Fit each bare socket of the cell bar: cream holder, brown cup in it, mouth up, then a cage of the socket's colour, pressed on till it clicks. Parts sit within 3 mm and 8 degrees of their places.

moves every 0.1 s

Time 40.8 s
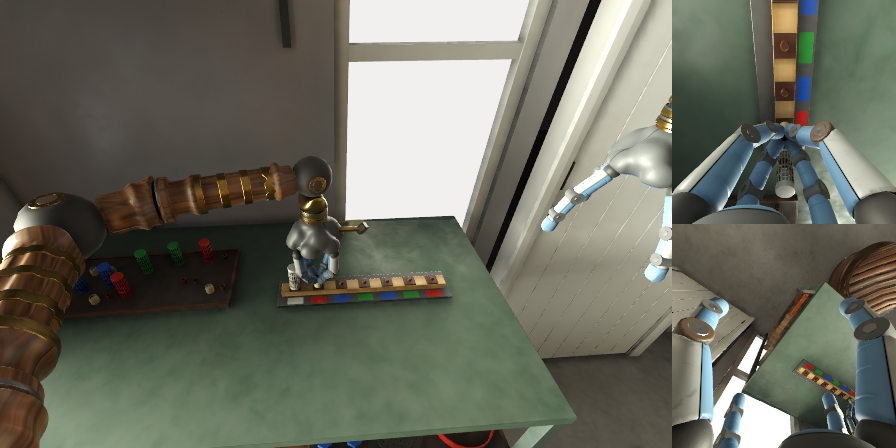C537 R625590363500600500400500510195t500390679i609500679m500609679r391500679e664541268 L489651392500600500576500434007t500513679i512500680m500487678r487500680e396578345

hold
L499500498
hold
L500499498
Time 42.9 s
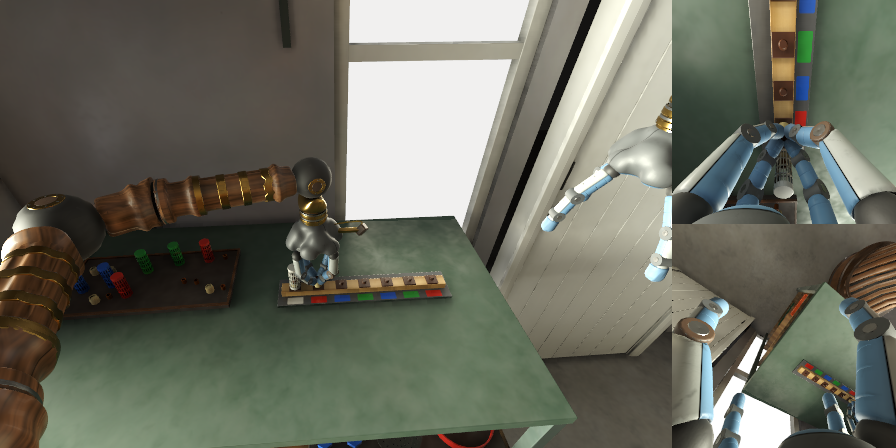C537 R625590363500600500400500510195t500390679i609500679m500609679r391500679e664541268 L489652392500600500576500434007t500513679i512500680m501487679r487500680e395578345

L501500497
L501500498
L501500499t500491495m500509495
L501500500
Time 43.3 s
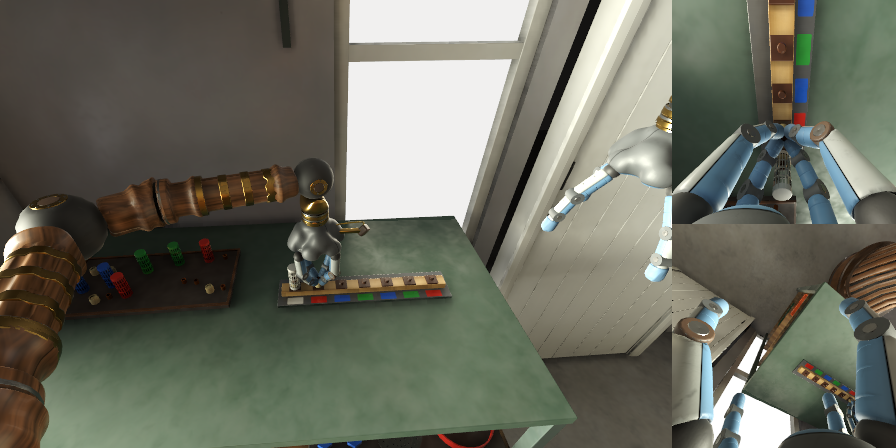C537 R625590363500600500400500510195t500390679i609500679m500609679r391500679e664541268 L490652391500600500576500434007t500513679i512500680m501487679r487500680e396578345

L500500501
L500499502
L499499502
L498500501
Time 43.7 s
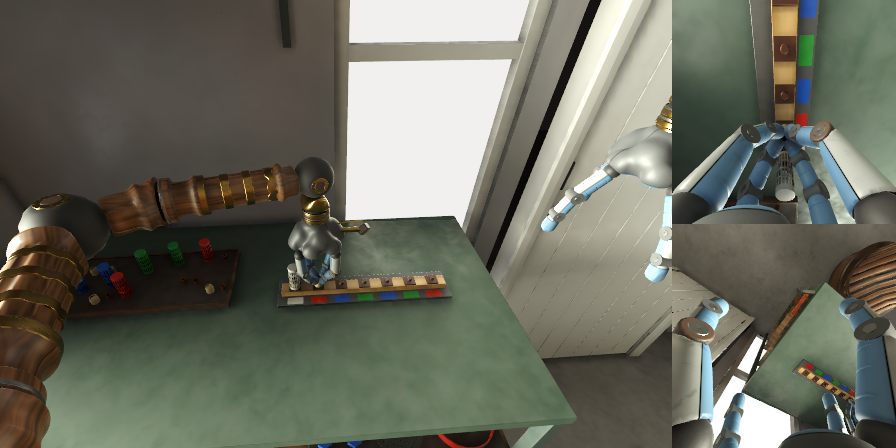C537 R625590363500600500400500510195t500390679i609500679m500609679r391500679e664541268 L490652392500600500575500434007t500513679i512500680m501487679r487500680e397578345

L497500500
hold
L498499498
L499499497
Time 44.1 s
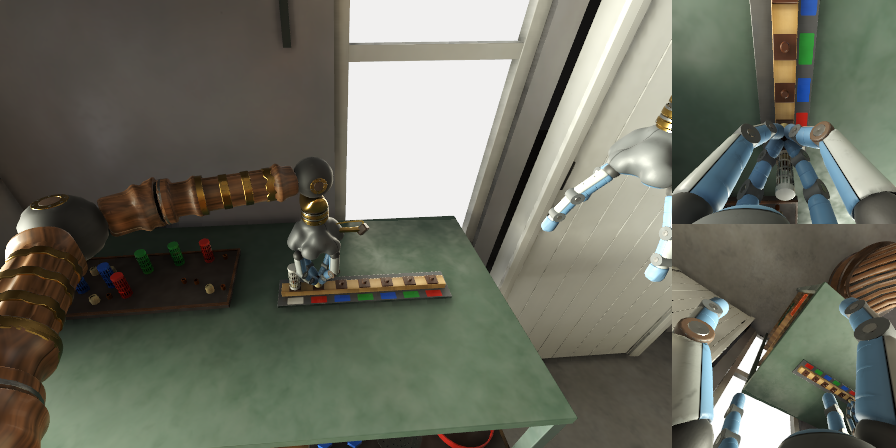C537 R625590363500600500400500510195t500390679i609500679m500609679r391500679e664541268 L490652392500600500576500434007t500513679i512500680m501487679r487500680e396578345

hold
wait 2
L498500499
L498501499
L499501499
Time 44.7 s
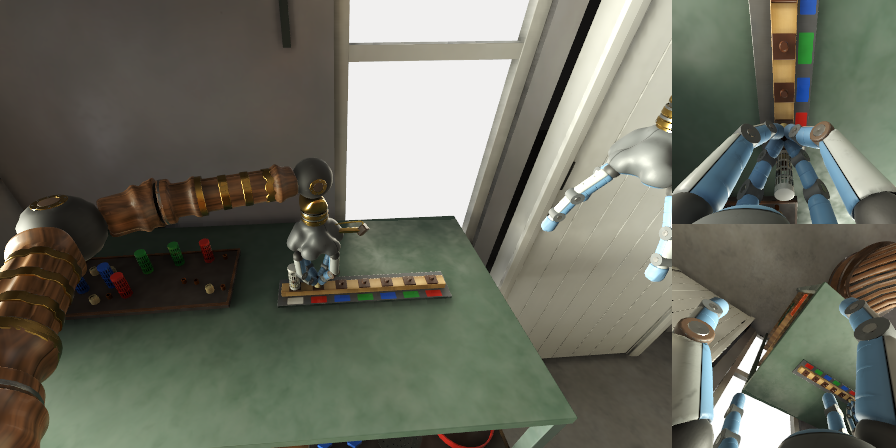C537 R625590363500600500400500510195t500390679i609500679m500609679r391500679e664541268 L489652392500600500576500434007t500513679i512500680m501487679r487500680e396579345

L499501499
L499501499
L499501499
hold
L499500499
L499499499
hold
L499499498
L498498498
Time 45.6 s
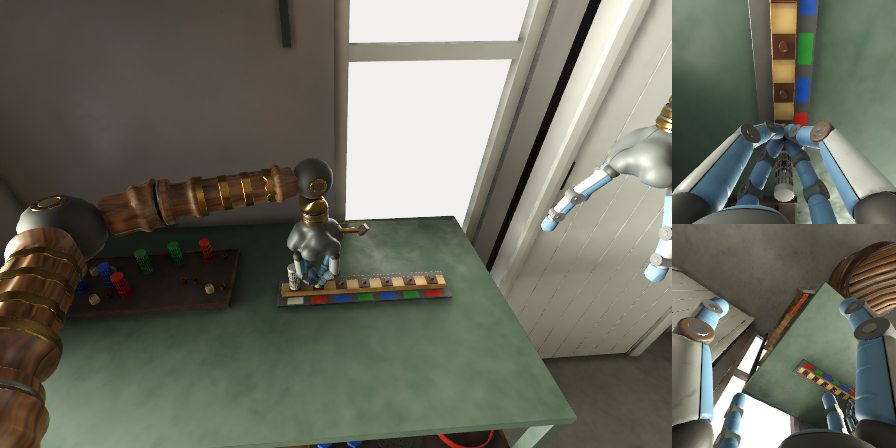C537 R625590363500600500400500510195t500390679i609500679m500609679r391500679e664541268 L490652392500600500576500434007t500513679i512500680m501487679r487500680e396579345

hold
L498500500
L499501500
L499501499
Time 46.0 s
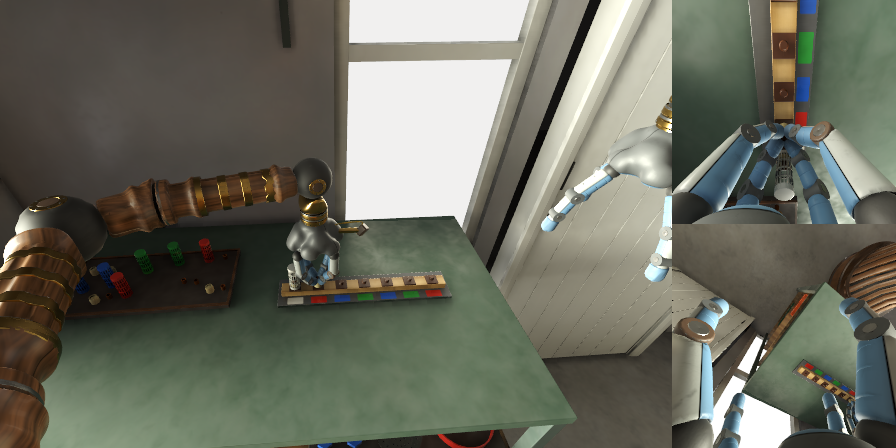C537 R625590363500600500400500510195t500390679i609500679m500609679r391500679e664541268 L489652392500600500576500434007t500513679i512500680m501487679r487500680e396579345

L499501499
L498501499
Li485500492m499509495r515501492
L499500499
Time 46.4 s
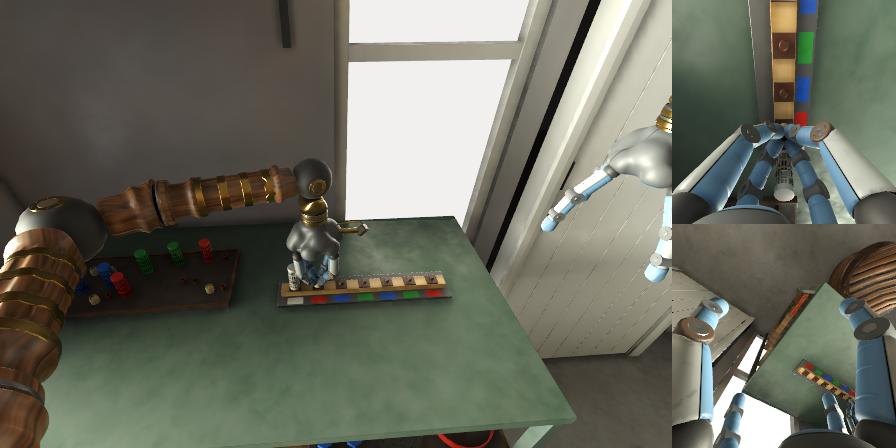C537 R625590363500600500400500510195t500390679i609500679m500609679r391500679e664542269 L489652392500600500575500434007t500513679i512500680m500487679r487500680e395579345

L499499500
L498500500
hold
L498501499
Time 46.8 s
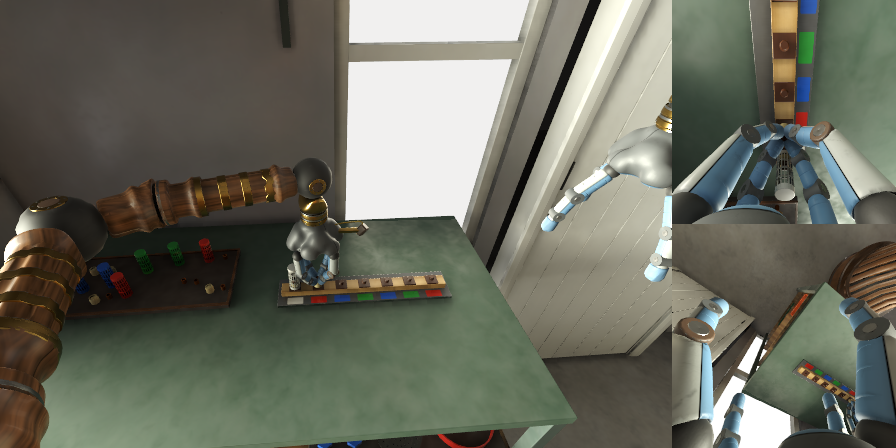C537 R625590363500600500400500510195t500390679i609500679m500609679r391500679e664542269 L489652392500600500575500434007t500513679i512499680m500486679r486500680e395579345

L499502499
hold
hold
L500500500
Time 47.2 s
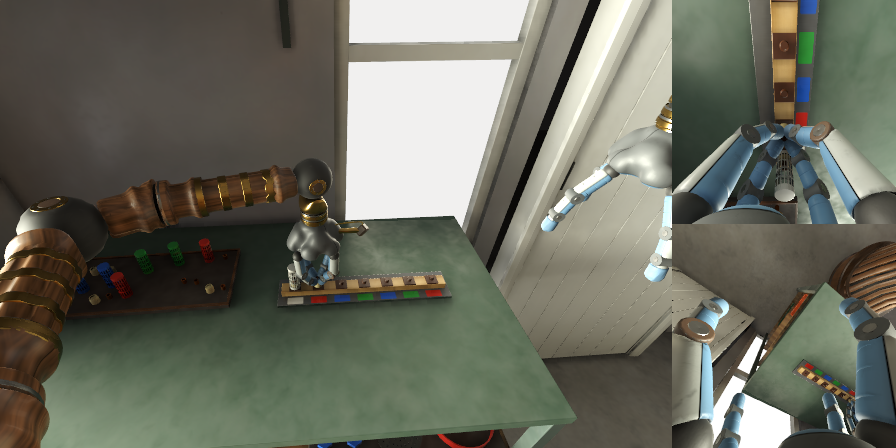C537 R625590363500600500400500510195t500390679i609500679m500609679r391500679e664542269 L489652392500600500576500434007t500513679i512499680m500487679r486500680e396579345

Li485502491m500509495r515500491
L501499499
L501498498
L500499498
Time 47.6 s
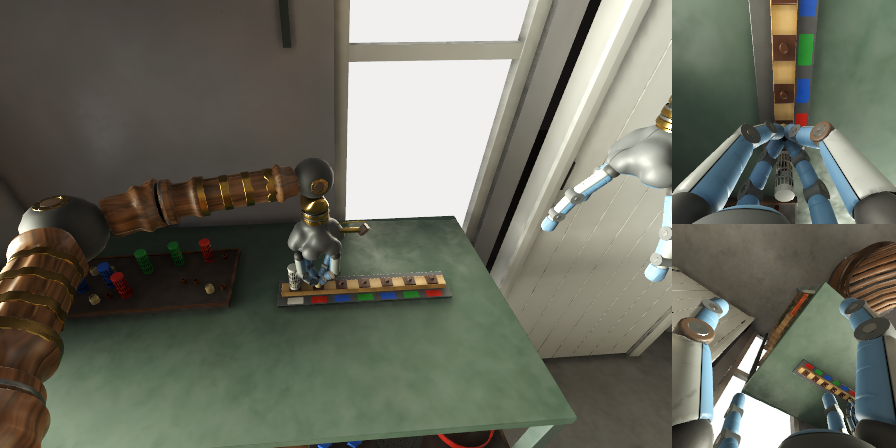C537 R625590363500600500400500510195t500390679i609500679m500609679r391500679e664541268 L490652392500600500576500434007t500513679i512500680m500486679r486500680e396579345

L499498497
L498497497
L498498498
L499500499
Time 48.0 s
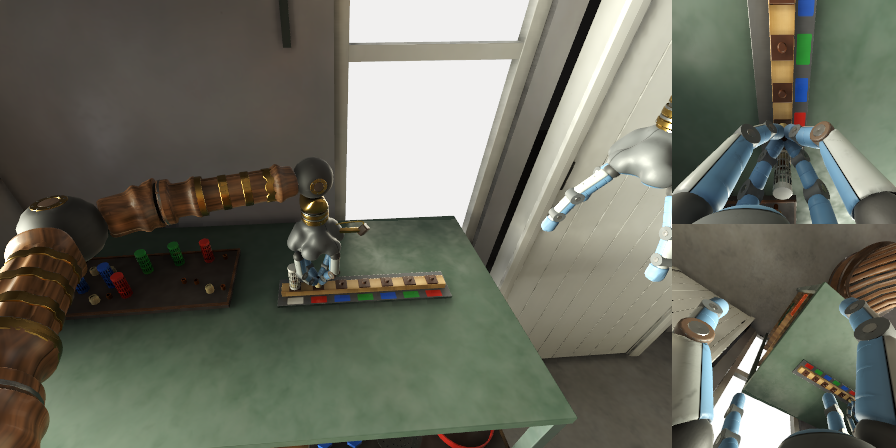C537 R625590363500600500400500510195t500390679i609500679m500609679r391500679e664541268 L490651391500600500576500434007t500513679i512500680m500486679r486500680e396579345

L499501499
L499501499
L499501499
L499502499
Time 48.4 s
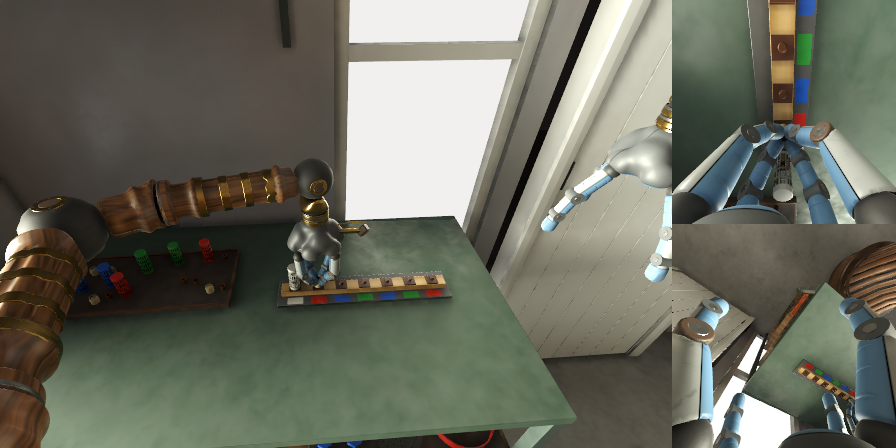C537 R625590363500600500400500510195t500390679i609500679m500609679r391500679e664541268 L490652391500600500576500434007t500513679i512500680m500486679r486500680e396579345

L499501499
Lt500492495m501510495
hold
hold
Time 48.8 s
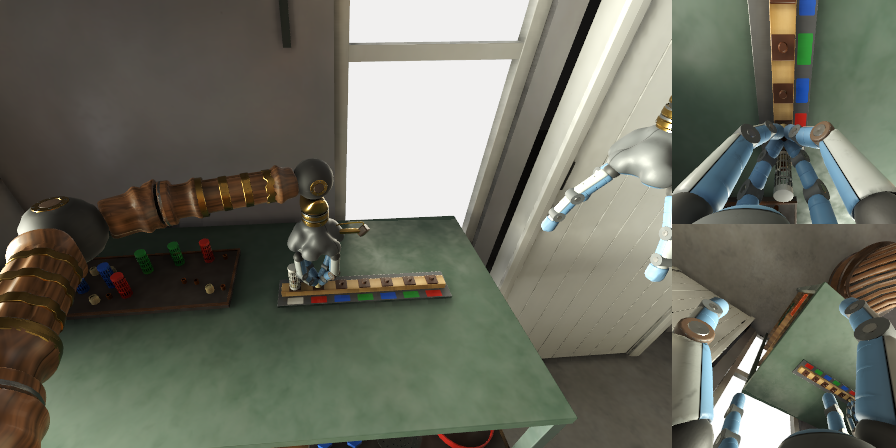C537 R625590363500600500400500510195t500390679i609500679m500609679r391500679e664541268 L490652392500600500576500434007t500512678i512500680m500486679r487499680e396579345

L499501499
L499502499
hold
L498501498
L497500497
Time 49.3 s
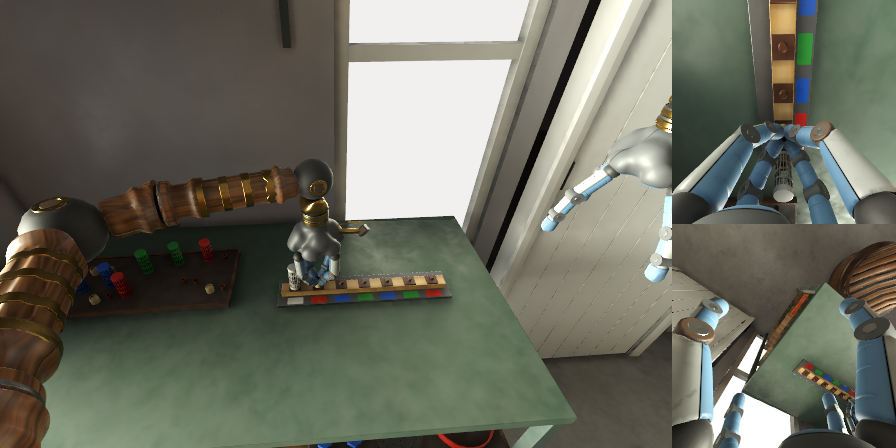C537 R625590363500600500400500510195t500390679i609500679m500609679r391500679e664542269 L490652392500600500576500434007t500512678i512500680m501486679r487499680e396579345

L498500498
L498499499
L497499498
hold
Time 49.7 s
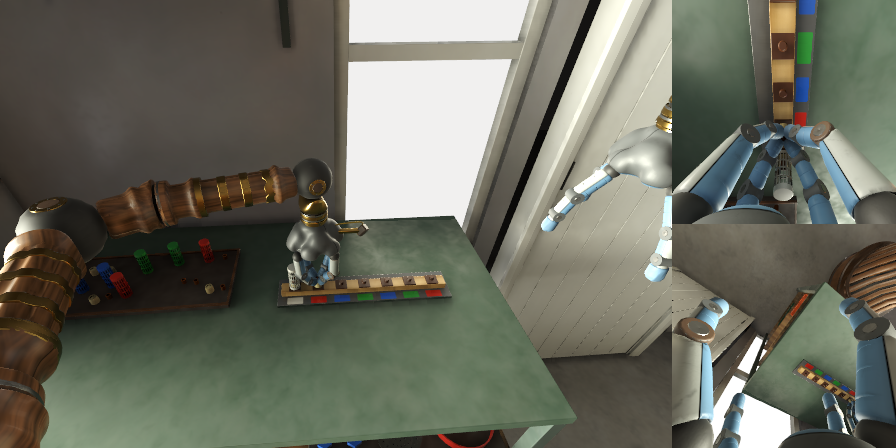C537 R625590363500600500400500510195t500390679i609500679m500609679r391500679e664541268 L489652391500600500575500434007t500512678i513500680m501486679r487499679e395579345

L498501499
L499501499
L499501499
L498501499t500493496i485500491m499511494
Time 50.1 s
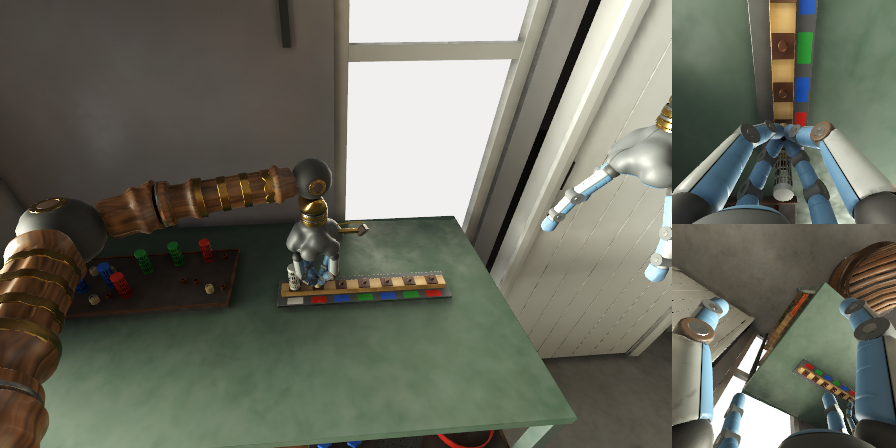C537 R625590363500600500400500510195t500390679i609500679m500609679r391500679e664541268 L489652392500600500575500434007t500512678i513500680m501486679r487499679e395580345

L497500499
L498499499
L499500500
L499501500
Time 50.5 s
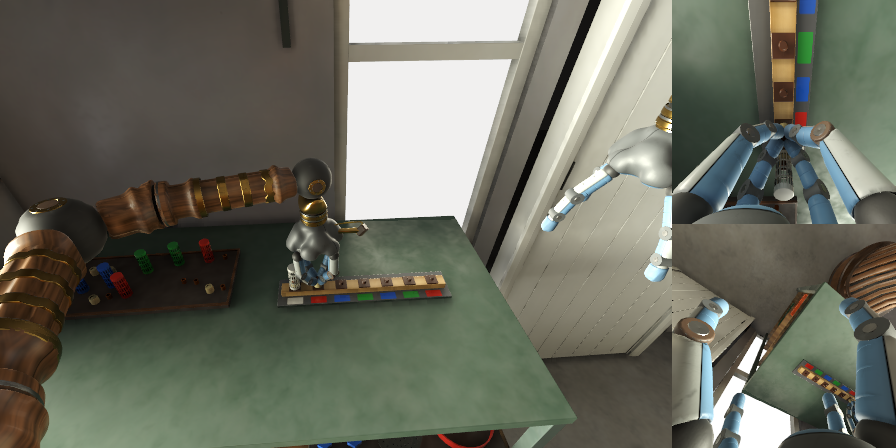C537 R625590363500600500400500510195t500390679i609500679m500609679r391500679e664541268 L489652392500600500575500434007t500513678i512500679m500486679r487500679e395580345

L499501499
L499501499
L498501499
L497500500
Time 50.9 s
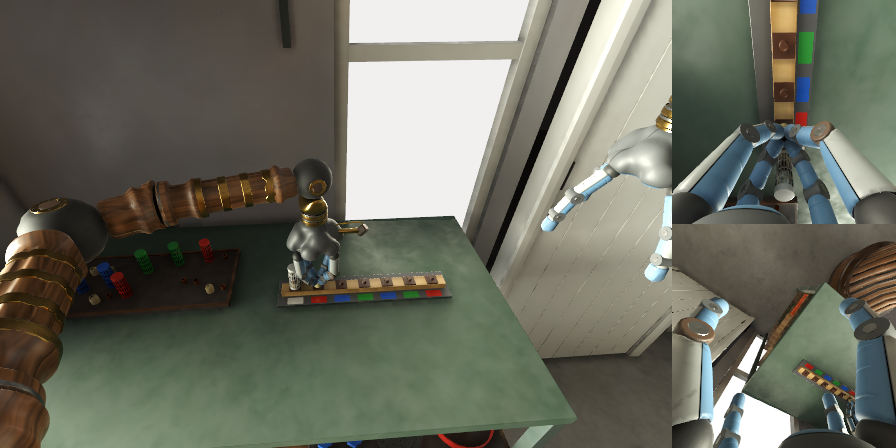C537 R625590363500600500400500510195t500390679i609500679m500609679r391500679e664541269 L489652392500600500575500434007t500513678i512500679m500487679r487500679e395580345

L499500500
hold
hold
L499501499
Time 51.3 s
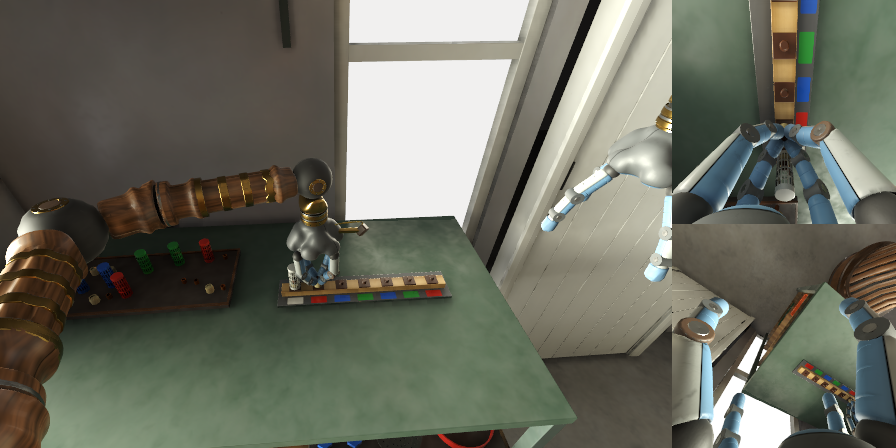C537 R625590363500600500400500510195t500390679i609500679m500609679r391500679e664541269 L489652392500600500575500434007t500513678i512500679m500487679r487500679e396580345

hold
L499501500
L499500501
hold
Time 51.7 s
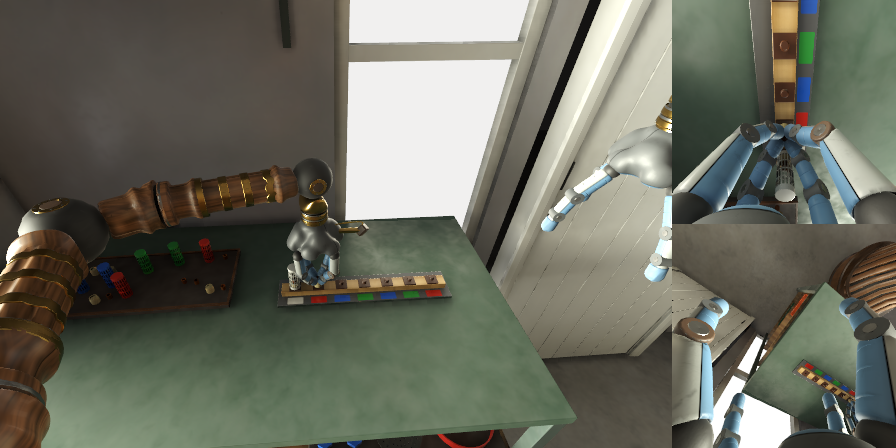C537 R625590363500600500400500510195t500390679i609500679m500609679r391500679e664542269 L489652392500600500575500434007t500513678i512500679m500487679r487500680e396580345

L499499500
L500498500
hold
L500500500
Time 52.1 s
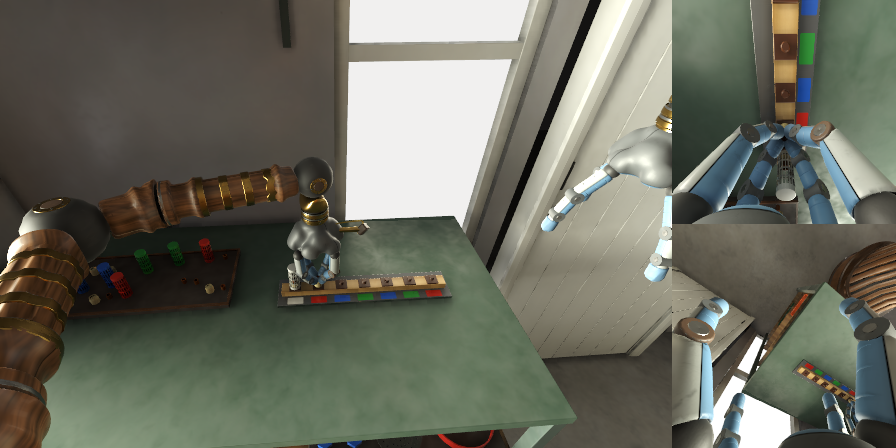C537 R625590363500600500400500510195t500390679i609500679m500609679r391500679e664541269 L490652393500600500575500434007t500513678i512500679m500487679r487500680e396580345

L499501499
L499502499
hold
L500500500
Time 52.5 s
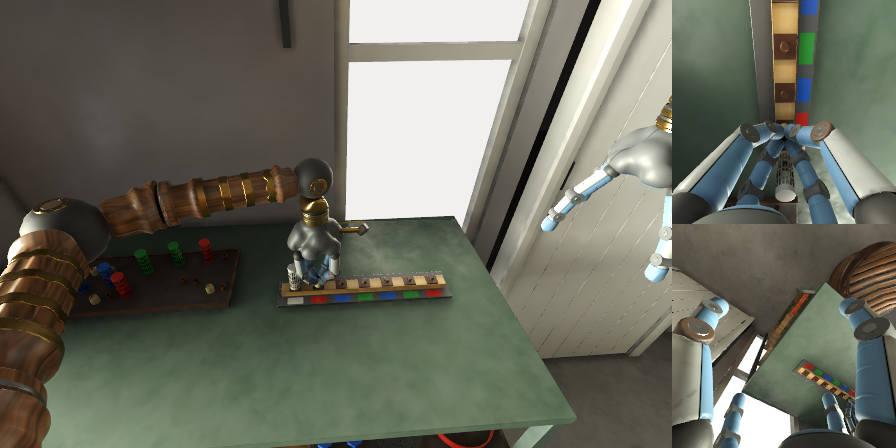C537 R626590363500600500400500510195t500390679i609500679m500609679r391500679e664542269 L490652393500600500575500434007t500513678i512500679m500487679r487500679e396580345

L500499500i486500492m501511494r514499492
L500500499
hold
L499501499
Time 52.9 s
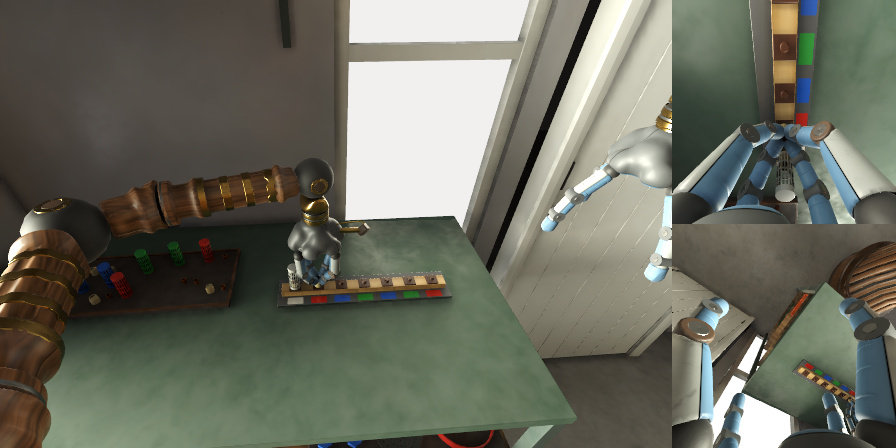C537 R626590363500600500400500510195t500390679i609500679m500609679r391500679e664542269 L490652392500600500576500434007t500513678i512500679m501487679r486499679e396580345

hold
L500501499
L501500499
L500500499
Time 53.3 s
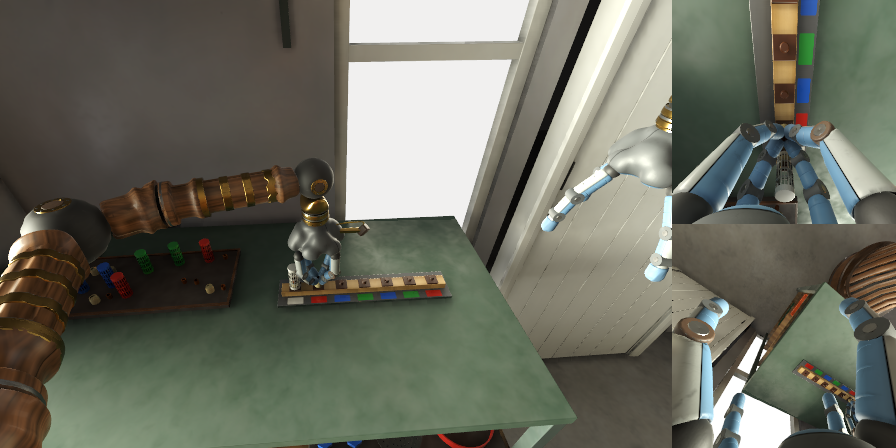C537 R626590363500600500400500510195t500390679i609500679m500609679r391500679e664542269 L490652392500600500576500434007t500513678i512500679m501487679r487499679e396580345

L499500499
hold
L499501499r514501492
hold
L500501499
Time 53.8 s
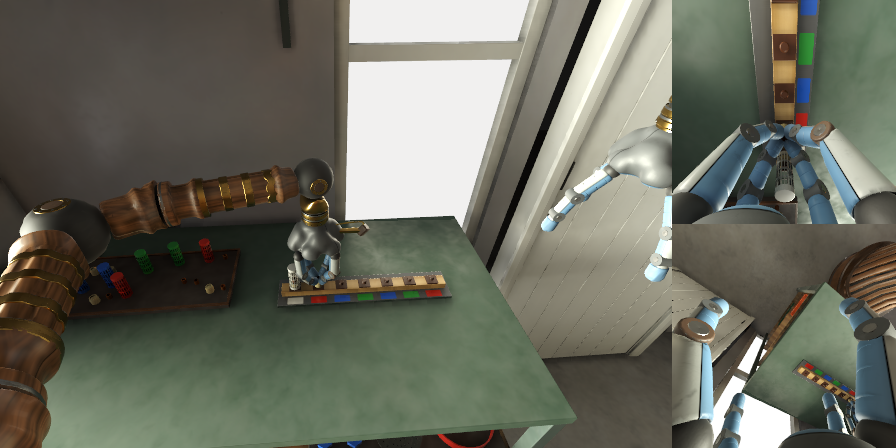C537 R626590363500600500400500510195t500390679i609500679m500609679r391500679e664542269 L490652392500600500576500434007t500513678i512500679m501487679r487499679e396580345

L501500497
hold
L501499498
L500498498
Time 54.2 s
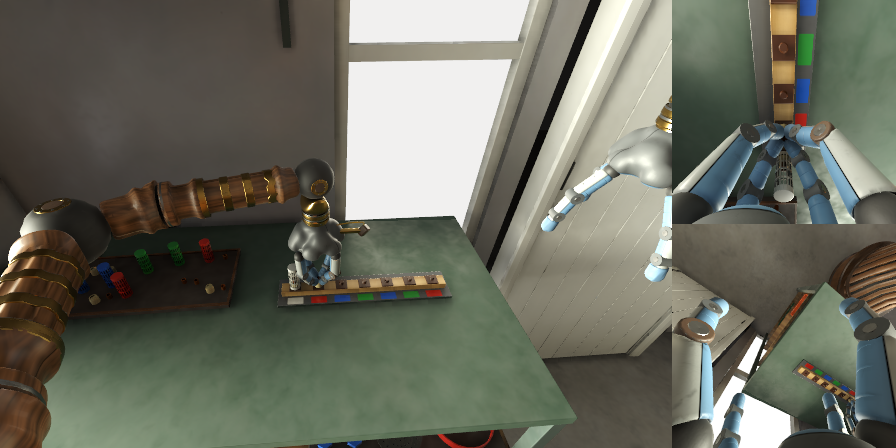C537 R626590363500600500400500510195t500390679i609500679m500609679r391500679e664541268 L490652392500600500576500435007t500513678i512500679m501487679r487499679e396580345

L499499497
L498500498
L499501499
L499502499
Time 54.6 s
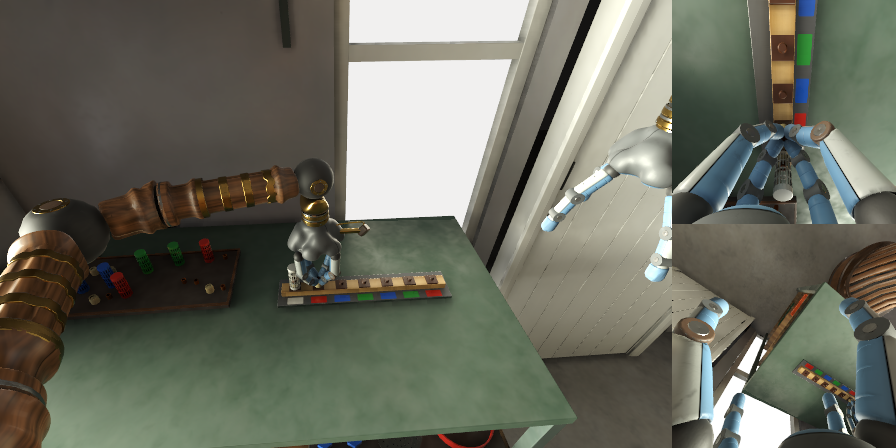C537 R626590363500600500400500510195t500390679i609500679m500609679r391500679e664542268 L490652392500600500576500434007t500513678i512500679m501487679r487499679e396580345

Lm499512493r514501493
L500501498
L500501498
L499501499
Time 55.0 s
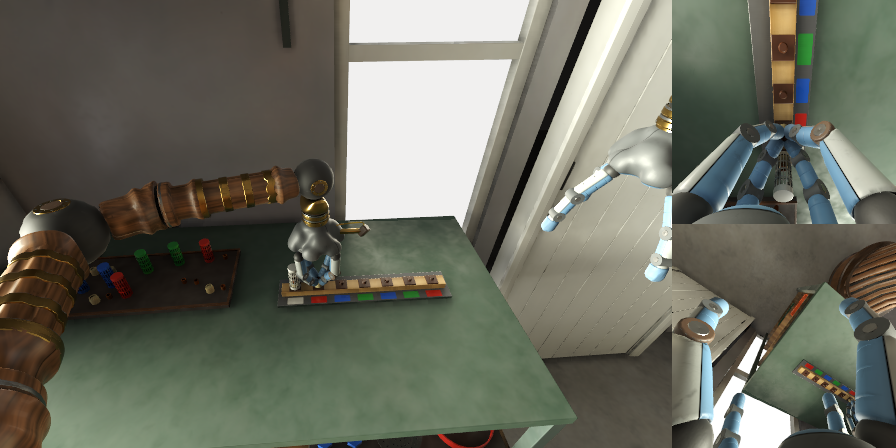C537 R626590363500600500400500510195t500390679i609500679m500609679r391500679e664541268 L490652392500600500576500434007t500513678i512500679m500487679r486500680e396580345

hold
hold
hold
L500500497
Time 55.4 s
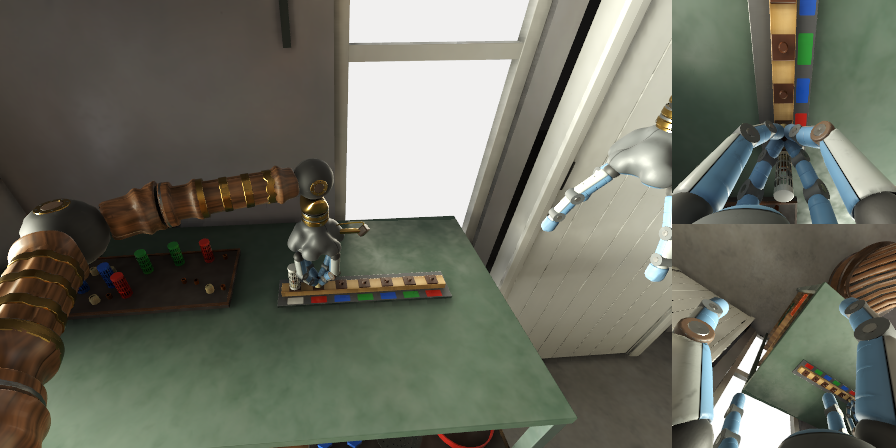C537 R626590363500600500400500510195t500390679i609500679m500609679r391500679e664542269 L490652392500600500575500434007t500513678i512500679m500487679r486500680e396580345

L499499496
hold
L498498497
L498499498
